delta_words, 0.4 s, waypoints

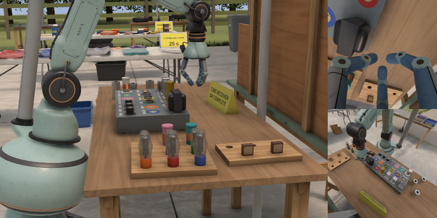R 113 291 1453, -1 100 0, 100 1 2, 18, tips 0 -18 144, 14 8 143, -14 8 143. Base. Camera 459, 0 26 97, 100 2 0

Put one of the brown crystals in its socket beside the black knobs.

R right 86 down 28 near 136 ccw 3 open 18t500492503i509505504m491504504 B500500500
